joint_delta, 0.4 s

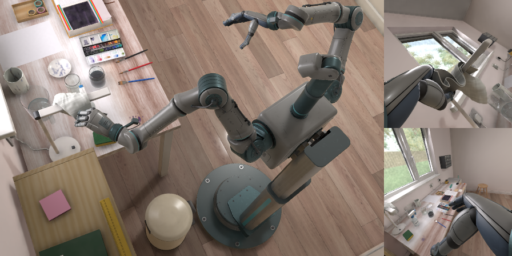R joints 133 49 101 120 75 81 -98, 404 32 1292, 10 70 -71, 99 -11 3, 93, tips 15 -10 122, 21 103 119, 4 105 123, -13 105 119, -28 101 98. L joints 148 11 -55 111 -46 71 9, 509 624 1108, 66 45 -60, -58 -20 -79, 0, tips 16 -45 120, 21 -58 122, 4 -57 123, -13 -53 121, -28 -55 107. Torso joints 782. Camera -161 803 2404, 28 -33 -90, -61 -79 10

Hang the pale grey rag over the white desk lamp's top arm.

L498503499510497516490593t500557501i500454497m500453501r500449499l500457493
